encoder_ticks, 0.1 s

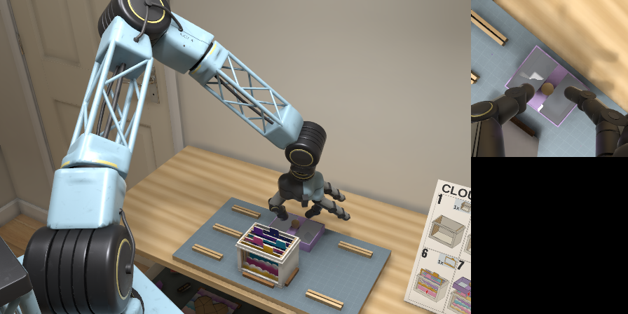R joints -48 57 -52 114 -90 -52 156, 698 151 894, 18 25 -95, 81 -59 0, 44, tips 0 -35 176, 30 125 156, 0 33 178, -30 124 157. Torso joints 575. Base. Camera -124 -613 1767, 54 66 -53, 76 -65 -4
1503,2699,1453,3346,1022,1459,3821,44,0,-35,176,30,125,156,0,33,178,-30,124,157,575,0,0,2048

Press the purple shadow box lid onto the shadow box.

1505,2704,1458,3346,1030,1462,3815,40,0,-31,176,30,125,156,0,29,178,-30,125,157,575,0,0,2048
